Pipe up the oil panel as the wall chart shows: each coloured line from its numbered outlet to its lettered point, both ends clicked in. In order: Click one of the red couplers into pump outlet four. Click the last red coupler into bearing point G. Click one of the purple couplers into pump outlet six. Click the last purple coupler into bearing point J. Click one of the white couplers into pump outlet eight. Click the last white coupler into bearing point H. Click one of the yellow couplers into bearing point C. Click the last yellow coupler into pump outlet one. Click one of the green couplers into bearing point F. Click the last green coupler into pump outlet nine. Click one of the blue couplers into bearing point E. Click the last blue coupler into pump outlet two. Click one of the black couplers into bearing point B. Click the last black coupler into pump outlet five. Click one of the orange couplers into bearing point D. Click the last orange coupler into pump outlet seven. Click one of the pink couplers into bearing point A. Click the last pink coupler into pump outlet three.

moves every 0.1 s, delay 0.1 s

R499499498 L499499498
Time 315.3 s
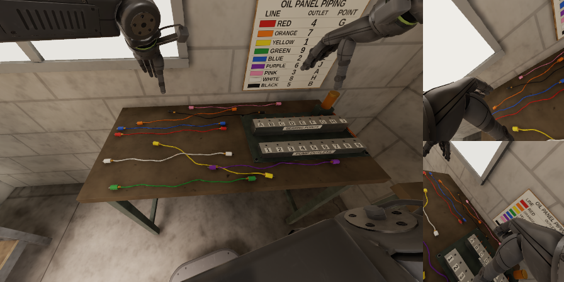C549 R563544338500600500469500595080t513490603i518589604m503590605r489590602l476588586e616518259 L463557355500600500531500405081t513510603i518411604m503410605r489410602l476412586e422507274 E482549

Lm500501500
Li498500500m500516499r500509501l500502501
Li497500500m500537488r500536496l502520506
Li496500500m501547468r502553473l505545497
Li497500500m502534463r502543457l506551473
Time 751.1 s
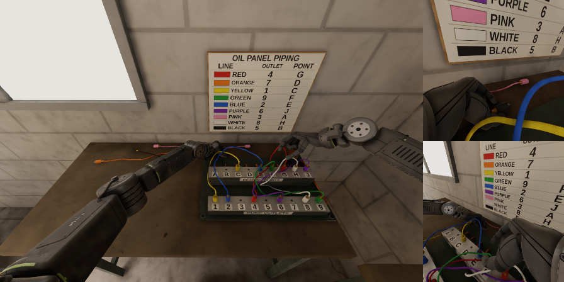C542 R564600344442579479469503595017t513519604i513560605m505536562r492534556l482533550e624564262 L516642383569572496494500400013t514478605i513443606m505463562r492466556l482467550e442595301 E500542

Lt499495500i500507500
L500503497499500500500t499495500i500509499
L500503497t499495500i500509499
Lt499499500
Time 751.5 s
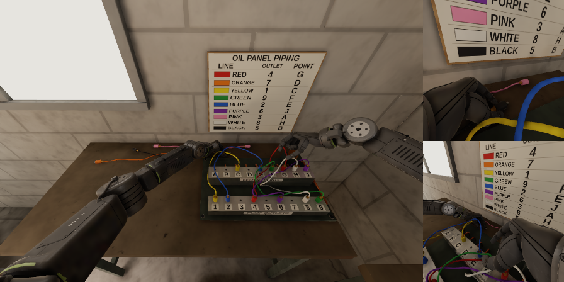C542 R564600344442579479469503595017t513519604i513560605m505536562r492534556l482533550e624564261 L516642383569572496494501400006t513473605i513447607m505463562r492466556l482467550e442595301 E500542

Lt500495498i501510497r500500499l500500499
Lt500490496i502514495m500500498r500500497l500500498
Lt501487495i503516494m500500497
Li502514495l501500498
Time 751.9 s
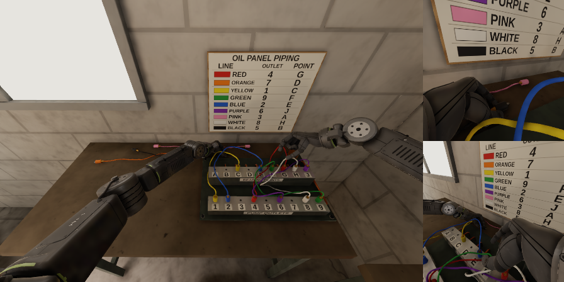C542 R564600344442579479469503595017t513519604i513560605m505536562r492534556l482533550e624564261 L516642383570572496494500400005t513473605i513449606m505463562r492466555l482467549e442595301 E500542

Lm500500497r500500498l501499498
Lt500488496r500500498
hold
Lm500500497r500500498l500500498
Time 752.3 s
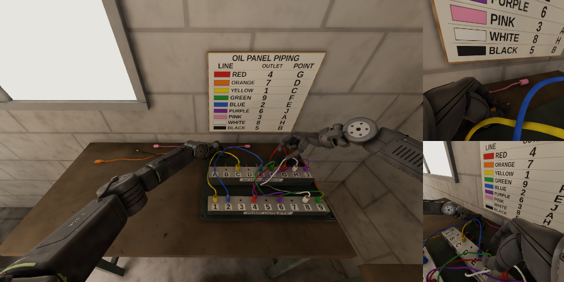C542 R564600344442579479469503595017t513519604i513560605m505536562r492534556l482533550e623564261 L516642383570572496494500400004t513473604i513450606m505463557r492466551l483466546e442595301 E500542

hold
hold
L502490500501505506500t501488497i502513496m500500498r500500498l500500498
L505479502503510512500t501489497i502512496e507478512
L507468504506515515500m500499498r500499498
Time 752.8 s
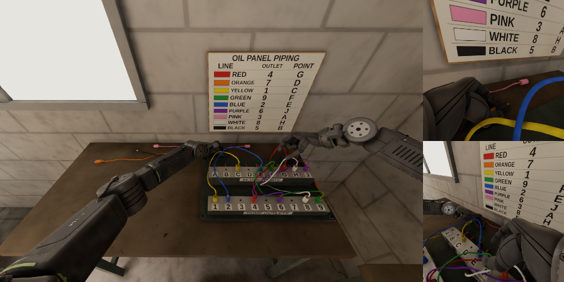C542 R564600344442579479469503595017t513519604i513560605m505536562r492534556l482533550e624564261 L517641383567574494491500400004t513473604i513450606m505463554r492466549l482466544e443593302 E500542

L506465503508517516500t501493498i501508497l500499499
L505467501510517515500t500495499i500506498m500500501r499498500l500499500
L503469499511517513500m500501502r499499501l500500502
L501472497513517512500t501494498m500501503r500500502
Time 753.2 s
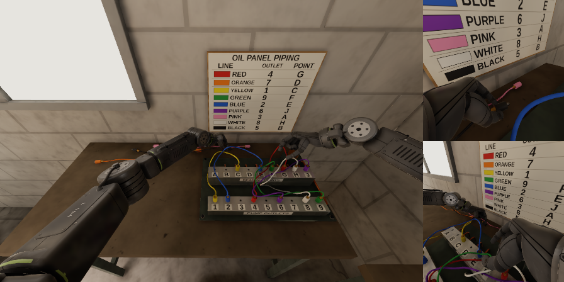C543 R564600344442579479469503595017t513519604i513560605m505536562r492534556l482533550e623564261 L518631384551585491472506404006t513474605i513449606m505463554r492465548l482465543e445584306 E500542

L499474496514518510500
L497476495516518508500
L496477493516518506500
L495478492517517505500
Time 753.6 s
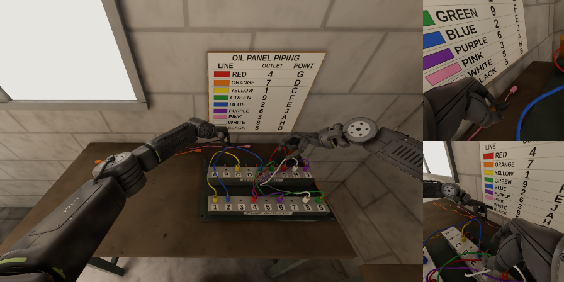C543 R564600344442579479469503595017t513519604i513560605m505536562r492534556l482533550e623564261 L518622384540592497452517414005t513474604i513449606m506463556r492465550l482466545e441581307 E500542

L495479491518517504500
L494479490518516503500
L494478488519516503500
L494477485519516503500e477496497
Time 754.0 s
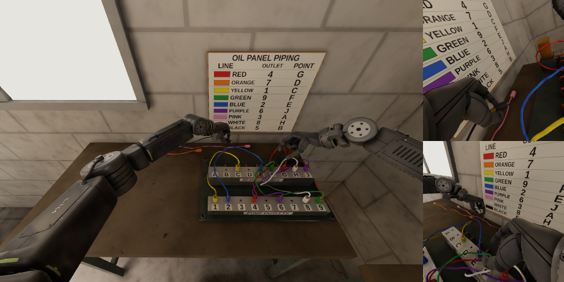C543 R564600344442579479469503595017t513519604i513560605m505536562r492534556l482533550e624564261 L516616381535593509436531430005t513474604i513449606m506463556r492465550l482466545e434581306 E500542

L494477482519515504500
L495476478519514505500t500492498i501507498m500500501r500500501
L495475474520513506500i501508498
L496475469520512508500t500491498m500499499r500500499
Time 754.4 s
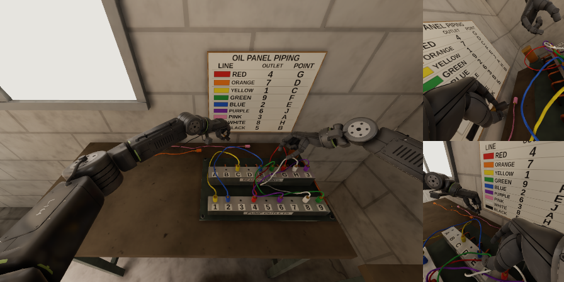C543 R564600344442579479469503595017t513519604i513560605m505536562r492534556l482533550e624564261 L515609377534592522425540448005t513474604i513449606m506463556r492465550l482466545e428579305 E500542

L497476466520510509500t501490498i502510497l500500499
L498478464520508511500t501489497i502511496m500500498r500499498
L499481463520506512500m500500498l500499498
L499487464519504514500t501490497m500500498r499499498
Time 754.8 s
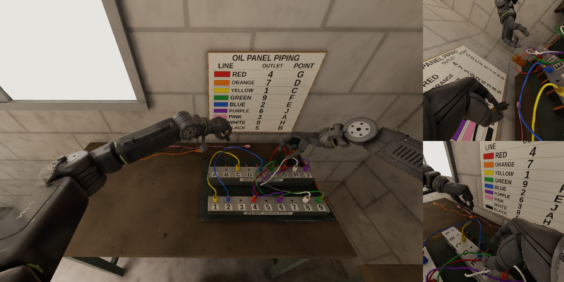C543 R564599344442579479469503595017t513519604i513560605m505536562r492534556l482533550e624564261 L514601368528587539415542467005t513473605i513450606m506463555r492465549l482466544e419577303 E500542

L500492465518502516500
L501498468517500518500
L502503471515499519500
L502510473514498520500
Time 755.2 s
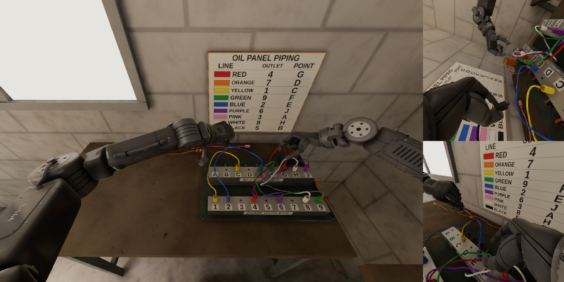C543 R564600344442579479469503595017t513519604i513560605m505536562r492534556l482533550e624564261 L514598356512580559407530479005t513473605i513450606m506463554r491464547l481465543e417578302 E500542

L502516475513497520500
L501528477512497519500
L501538480510498516500
L500540486507499512500
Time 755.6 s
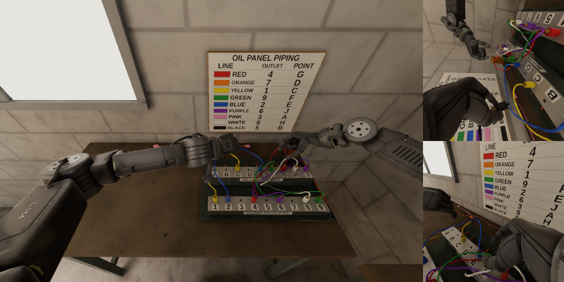C542 R564600344442579479469503595017t513519604i513560605m505536562r492534556l482533550e623564261 L514604348493571571403511479005t513473605i513450606m506463554r491464547l481465543e421581303 E500542

L500535491504499507500t501491498i501508498e508515497
L499527496t501492498
L499520497t501494499i501505499m500500501r500500501l501501501
L499512498t501494498i501506498m500500502r500501502l501501502
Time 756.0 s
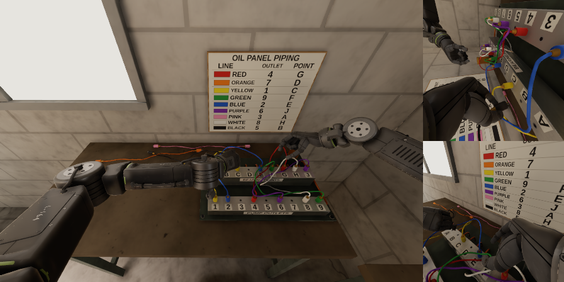C543 R564600344442579479469503595017t513519604i513560605m505536562r492534556l482533550e623564261 L514615346486566574402504479005t513473605i513449606m506463554r491464547l481465543e423586302 E500542

Lm500500503r500501502
Lr500501502l500500502
hold
hold
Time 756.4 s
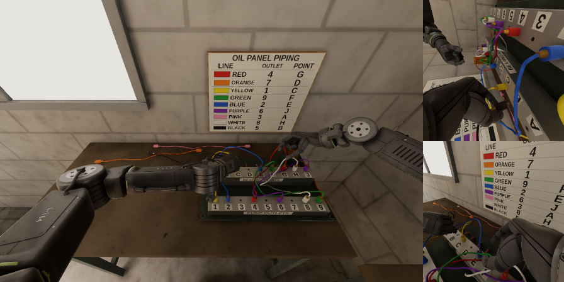C543 R564600344442579479469503595017t513519604i513560605m505536562r492534556l482533550e623564261 L514618346486566574402504479005t514473604i513449606m506463557r491465550l482466546e423586301 E500542

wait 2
L501504501501500506500i501507498
L503508503502500511500
L503509503502500511500t500493498
L501508502
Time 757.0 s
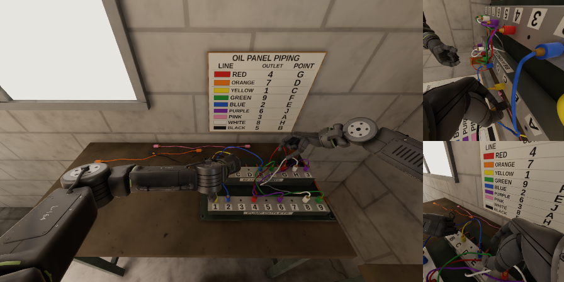C542 R564600344442579479469503595017t513519604i513560605m505536562r492534556l482533550e624564261 L515620347481564575402496479005t514473604i513449606m506463557r491465550l482466546e426586303 E500542

L499505501
L499504499499500500500
L499502499493500498500
L499500500487499497500
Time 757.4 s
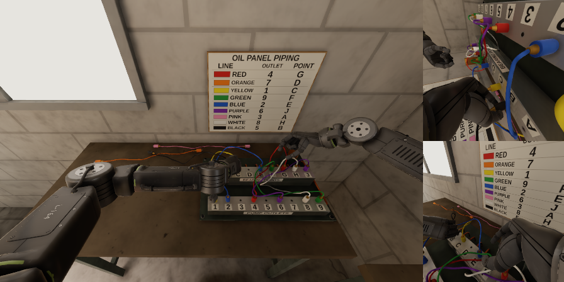C542 R564599344442579479469503595017t513519604i513560605m505536562r492534556l482533550e624564261 L515621347480565574402494479005t513473604i513449606m506463557r491465550l482466546e427586303 E500542

L498499502482499496500
L498498502480499496500t502492498i501509498m500500499r500500499l501500499
L498498502480499496500t502493498i501508498
L498498501480498495500t502492498i501510497
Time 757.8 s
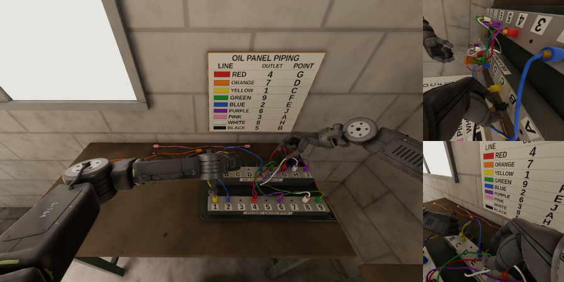C542 R564600344442579479469503595017t513519604i513560605m505536562r492534556l482533550e623564261 L515621347482580558402493479005t513473604i513449606m506463556r491465550l482466545e426583304 E500542

L499498501480498495500t502491498i501511497m500500499r500499499l500500499
L499498501479499495500t502489497i502512496m500500498r500499498
L499498502479499495500t502488497i502513496l500499499
L499499502481499496500t502487496i502514495m500500498l500499499
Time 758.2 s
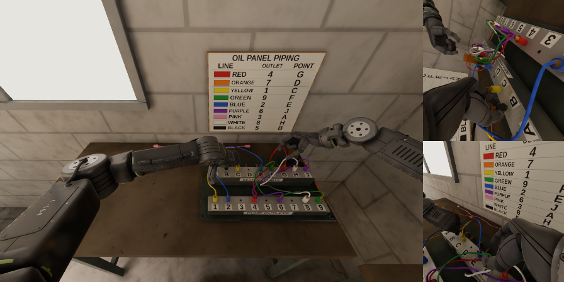C542 R564600344442579479469503595017t513519604i513560605m505536562r492534556l482533550e623564261 L515621347486592537403493479004t513473604i513449606m506463554r491465548l482466544e427580305 E500542

L499499501487499497500t502488496i502513496r500499499
Lt502487496l500500499
L499499498497500499500t501488496i503515495
hold
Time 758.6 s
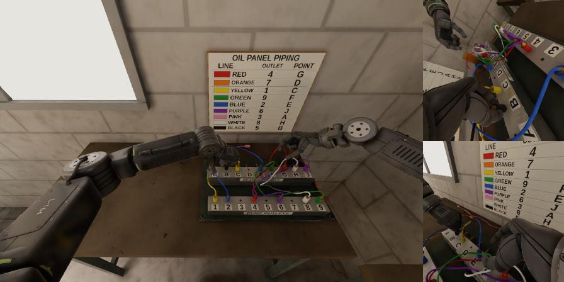C543 R564600344442579479469503595017t513519604i513560605m505536562r492534556l482533550e624564261 L515621347488596526402493479004t513472604i513449606m506463553r491464547l481465543e428580305 E500542

hold
hold
hold
L498500499501500498500
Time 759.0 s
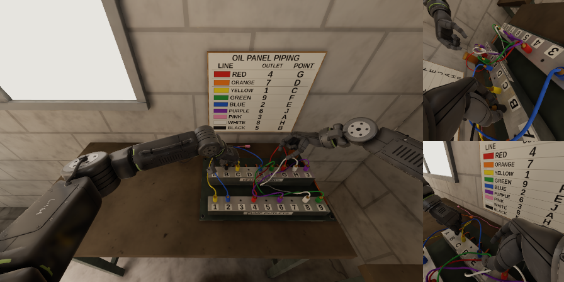C543 R564600344442579479469503595017t513519604i513560605m505536562r492534556l482533550e623564261 L515621347488596526402494479004t513473604i514449606m506463553r491464547l481465543e428580305 E500542

L497500499501500496500t502481493i503522491e494501498
L497501499501500496500t503474489i504528486
L498503499i505528486
L498505499
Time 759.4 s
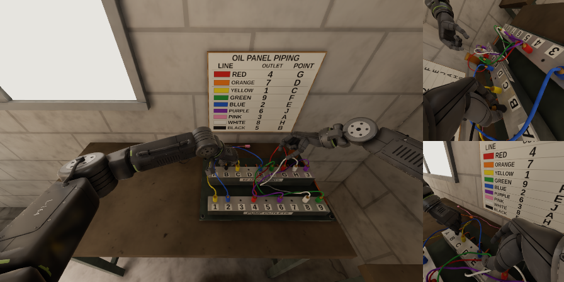C542 R564600344442579479469503595017t513519604i513560605m505536562r492534556l482533550e624564261 L515621347492596527402498479004t512472604i513450606m506463553r491464547l481465543e426580305 E500542

L498506499t504473488
L497508498i506528485
L496508498
hold
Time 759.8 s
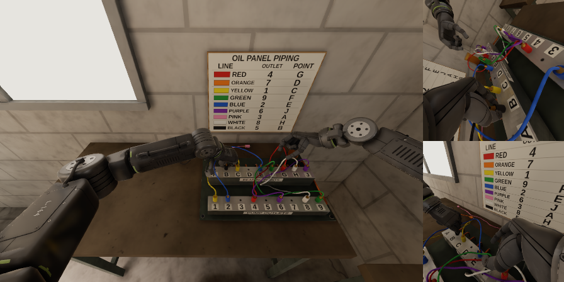C542 R564600344442579479469503595017t513519604i513560605m505536562r492534556l482533550e623564262 L514622348492596527402498479003t511472604i513450606m506463553r491464547l481465543e426581305 E500542

L496507499
hold
hold
L497508499t506468484i507534481
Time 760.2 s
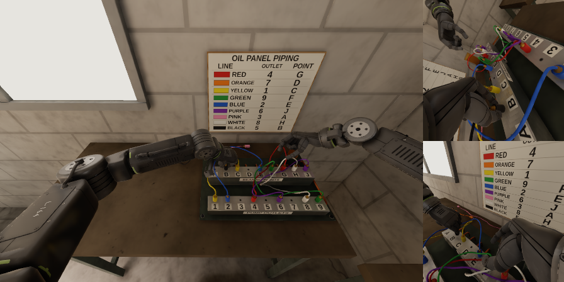C542 R564600344442579479469503595017t513519604i513560605m505536562r492534556l482533550e623564262 L514623348493596527402498479003t511472604i513450606m506463553r491464547l481465543e425581305 E500542

L496509498t506467482i508535479
L496511498
L495512498
L495512499
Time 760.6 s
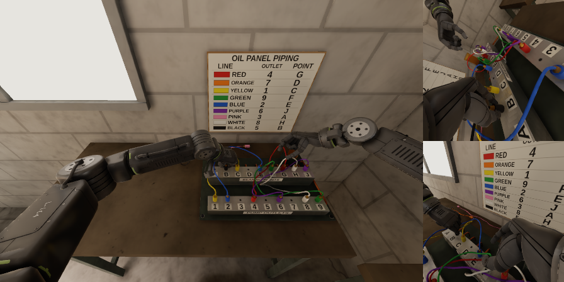C542 R564600344442579479469503595017t513519604i513560605m505536562r492534556l482533550e623564262 L514623347493596527402499479002t509470603i513449606m506463553r491464547l481465543e425582305 E500542

hold
hold
hold
hold
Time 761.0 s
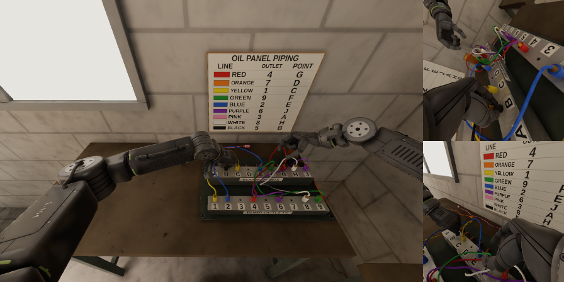C542 R564600344442579479469503595017t513519604i513560605m505536562r492534556l482533550e623564262 L514624347493596527402499479001t507469603i513448606m506463553r491464547l481465543e425582304 E500542

hold
hold
hold
L497503499
L498500499
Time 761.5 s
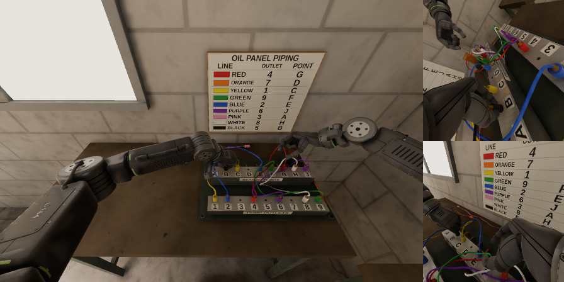C542 R564600344442579479469503595017t513519604i513560605m505536562r492534556l482533550e623564262 L514624347493596527402499479001t507469603i513448606m506463553r491464547l481465543e424582304 E500542

L499497499
L499496499
hold
L499497498
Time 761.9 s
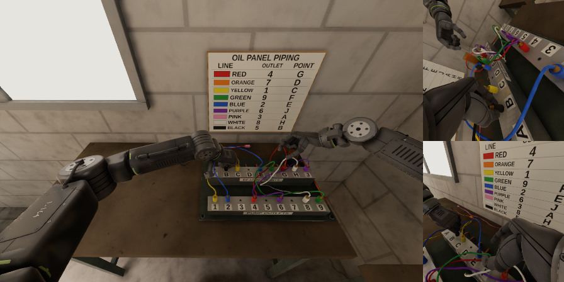C543 R564600344442579479469503595017t513519604i513560605m505536562r492534556l482533550e623564261 L514624346492596526402498479002t508469603i513448606m506463553r491464547l481465543e425581304 E500542

hold
hold
R488500503503505501500 Lt508472486i507534481
R476502510506509501500 L498495498t506487495i503519492m500501504r500500501l500500501
R460503518510511501500 L498487496499499500500t504505500i500500498m499501508r500501504l500501504
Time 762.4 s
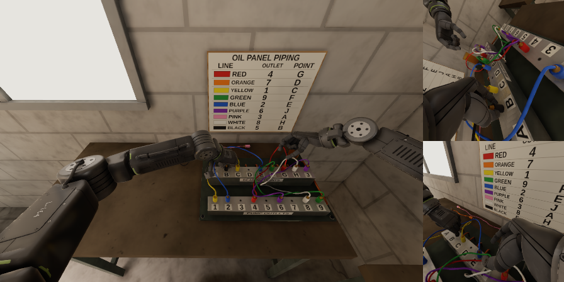C543 R562600345441579481472501596017t513519604i513560605m505536562r492534556l482533550e623564261 L514624346492596526402498479002t508470603i513448606m506463553r491464547l481465543e425581304 E500542

R448504524513510501500 L497477494498497499500t504511501i500492499r500502505l501502504
R440503528514509501500 L491465492495494497500t503512501i500492499m500500505
R435503530513509501500 L483459491492490494500t501508501i500493500m500500502
R433501532511510501500 L469460493488485491500i499498500m500500502r500500502l500500501
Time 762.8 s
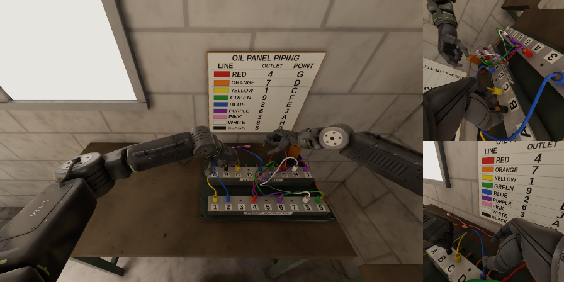C542 R546601354439579499483489598016t513519604i513560605m505536562r492534556l482533550e618568272 L513616345493597523403499475016t513480604i513441605m505464561r492466552l482467547e423578304 E500542

R432500532508511501500 L456464495484481487500l500500501
R431498531504513502500e455520549 L443473497482479484500t500499500i500501500r500500502l500500501e449495476
R431496531500515502500 L435480499481477482500t500499500l500500501
R431495530496516503500 L428484500481476482500r500500501l500500501
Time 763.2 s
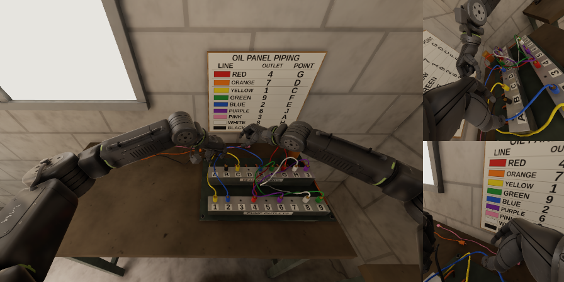C543 R527602364439579511493481598016t513519604i513560605m505536562r492534556l482533550e609573283 L501606343502600508410505458018t513482604i512440605m505464562r492466554l482467548e412576300 E500542

R432495530494518504500 L425486501481475483500l500500501
R435499529493519505500 L424485502481474485500r500501501l501500501
R441504526494519506500e433512532 L424485502481474487500
R454513520496517505500 L424485502480474488500
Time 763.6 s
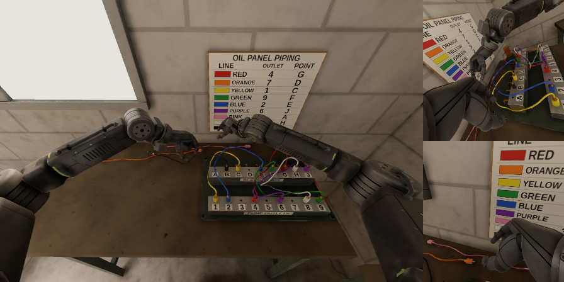C543 R502601376438577518515489598016t513519604i513560605m505536562r492534556l482533550e584579300 L475600343525596488430510429017t513481604i513440605m505464562r492466555l482467549e390575283 E500542

R468518513498514504500 L426487502480473488500l500500501
R483516506499509502500 L432491501481473488500
L440498501483474487500
R499503500500502500500 L453507500487477487500e483491470
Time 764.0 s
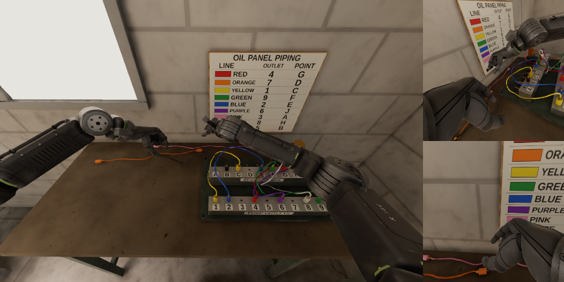C543 R492606380438575524529493595016t513519604i513560605m505536562r492534556l482533550e574583303 L452596344544587478456500410017t513481604i513440605m505464562r492466556l482467550e381571269 E500542

L467515500490480487500
R501500499 L482514499494486491500
L492508499
hold
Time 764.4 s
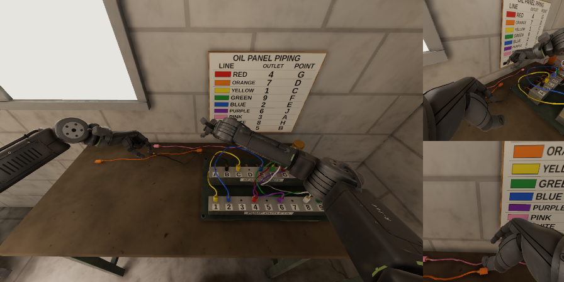C543 R491606381438575525530493595016t513519604i513560605m505536562r492534556l482533550e574583303 L441600344560577480476494403017t513481604i513440605m505464562r492466556l482467550e377570262 E500542

hold
hold
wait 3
R503499499 L503500499
hold
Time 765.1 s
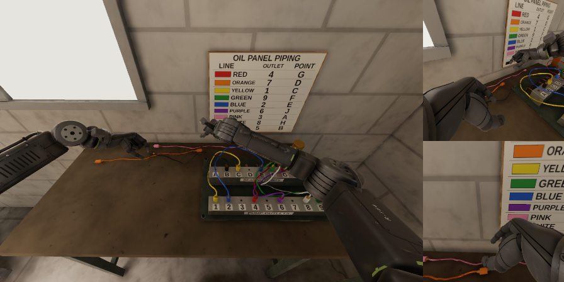C543 R492606381438575525530493595016t513519604i513560605m505536562r492534556l482533550e574583303 L441600344561577480477493403017t513481604i513440605m505464562r492466556l482467550e377570262 E500542

hold
L502499499
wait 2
B500502500
B500509500
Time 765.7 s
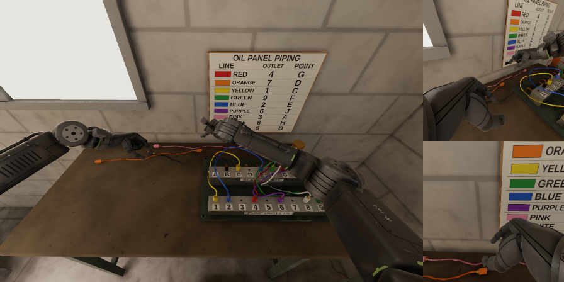C543 R492606381438575525530493595016t513519604i513560605m505536562r492534556l482533550e574583303 L441600344561577480477493403017t513481604i513440605m505464562r492466556l482467550e377570262 E500542

B500520500
B501531499
B501541499
B501550499
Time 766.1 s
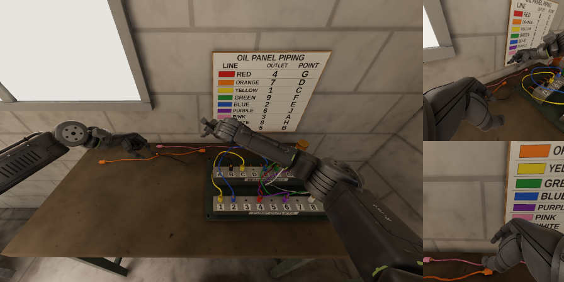C542 R491606381438574525530493595016t513519604i513560605m505536562r492534556l482533550e572583303 L441600344560577480477493403017t513481604i513440605m505464562r492466556l482467550e375570262 E500542

B501556499
B502559499
B502559499
B501557499
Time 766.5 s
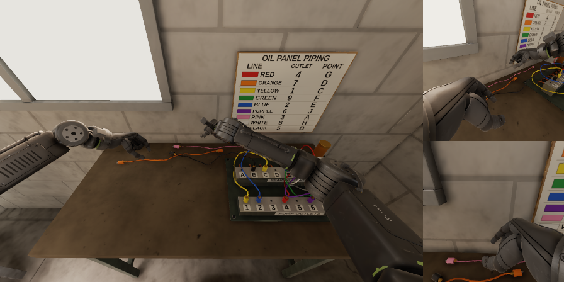C542 R492606381438575525530493595016t513519604i513560605m505536562r492534556l482533550e571583303 L441600344561577480477493403017t513481604i513440605m505464562r492466556l482467550e374570263 E500542

B501553500
B501546500
B501537499
B501527499
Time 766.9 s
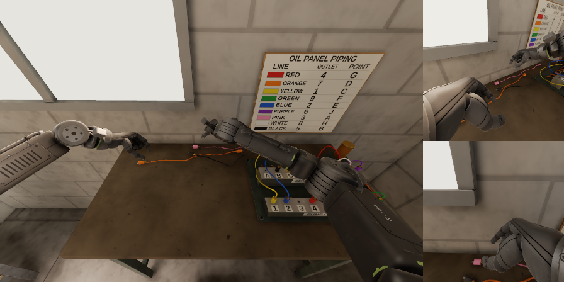C543 R493606381439575525530493595016t513519604i513560605m505536562r492534556l482533550e574583303 L442600344561577480477493403017t513481604i513440605m505464562r492466556l482467550e377570263 E500542

B501516500
hold
hold
hold
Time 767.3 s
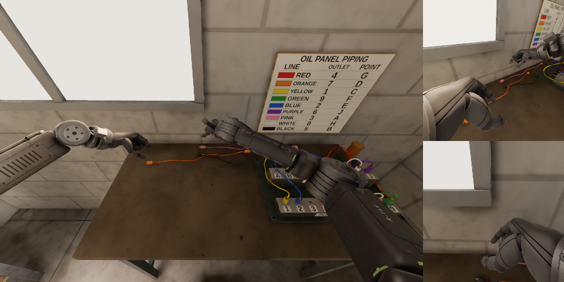C543 R493606381438575525530493595016t513519604i513560605m505536562r492534556l482533550e576583303 L442600344561577480477493403017t513481604i513440605m505464562r492466556l482467550e378570262 E500542

hold
hold
hold
hold
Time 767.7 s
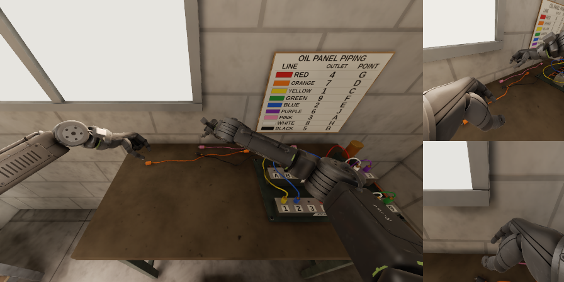C543 R492606381438575525530493595016t513519604i513560605m505536562r492534556l482533550e574583303 L441600344561577480477493403017t513481604i513440605m505464562r492466556l482467550e377570262 E500542

hold
R503511498498502500500
R503524498496504499500
R504539496495505498500
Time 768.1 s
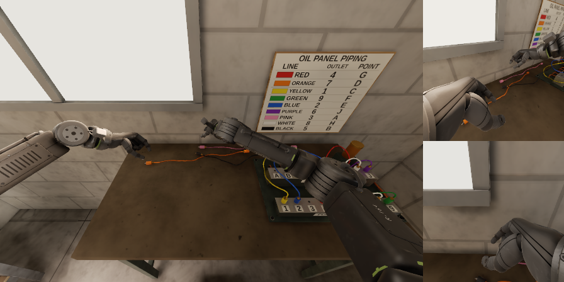C543 R492608381439575525531494595016t513519604i513560605m505536562r492534556l482533550e573584303 L441600344561577480477493403017t513481604i513440605m505464562r492466556l482467550e377570262 E500542

R505546495495504498500
R505545493496503499500e496518493
R504539493498503500500e497515493
R501530495499502500500
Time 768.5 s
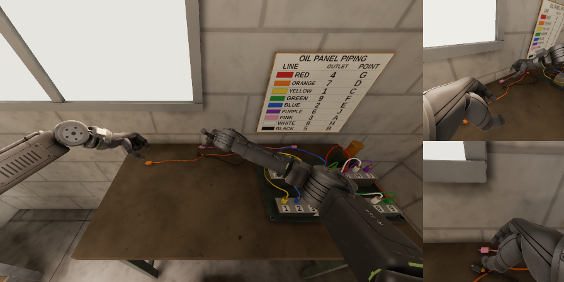C543 R493623379441577523535499594016t513519604i513560605m505536562r492534556l482533550e572590300 L441600344561577480477493403017t513481604i513440605m505464562r492466556l482467550e377570262 E500542

R498523498499502500500
R495516500
R496512501499501500500
R497507500
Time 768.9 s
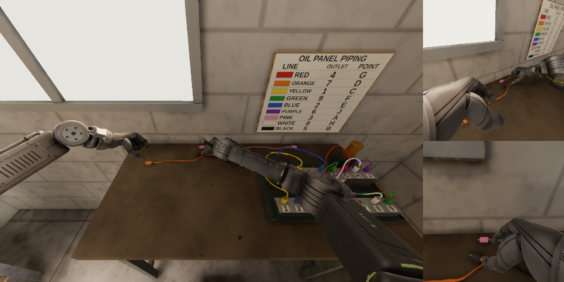C543 R492631379442578524537500593016t513519604i513560605m505536562r492534556l482533550e569593300 L441600344561577480477493403017t513481604i513440605m505464562r492466556l482467550e377570262 E500542

hold
hold
hold
hold
hold
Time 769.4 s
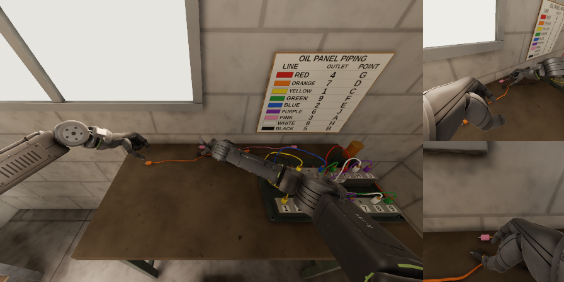C543 R492632379442578523537500593016t513519604i513560605m505536562r492534556l482533550e568594300 L441600344561577480477493403017t513481604i513440605m505464562r492466556l482467550e377570262 E500542

hold
R497506504500496500500t500501500i500498500
R493512508500494500500t500505499i500496499r500500499l501500499
R490516509500494500500t500502500i500499500r500499500l501500500
R489516506500496500500t500501500i500499500r500499500
R491514503t501504499i501495499m500501499r500500499l500500499
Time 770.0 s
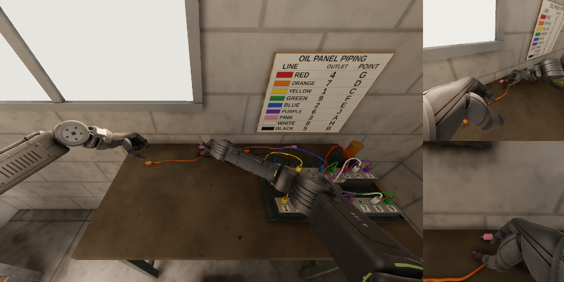C543 R490635381441578520533500595012t513522604i513558605m505536562r492534555l482533550e565594300 L441600344561577480477493403017t513481604i513440605m505464562r492466556l482467550e377570262 E500542

R494512502t500499500i500501500m500501500r500501500l500500501
R498507502t500504500i500497500r500501500l500500499
R500503504t499499501i499501501m500500501r500500501l500500501
R502501504t500502500i500498500
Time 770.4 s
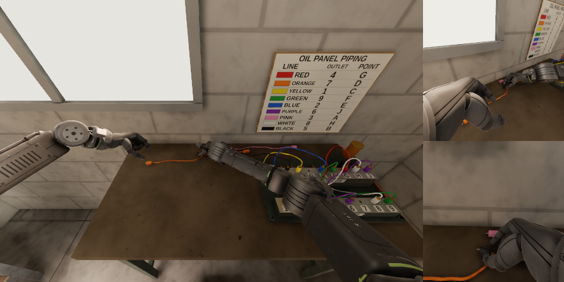C543 R487640383440578519531500595010t513523604i513556605m505537562r492534555l482533550e561595300 L442600344561577480477493403017t513481604i513440605m505464562r492466556l482467550e377570262 E500542

R502501504t501507498i501493498m500500499r500500498l500500499
R502503502t500499500i499500500m500500501r500500499l501500500
R502504501i500502501m500500501r500500501
R502505500i499504501m500500501r500500501l500500501
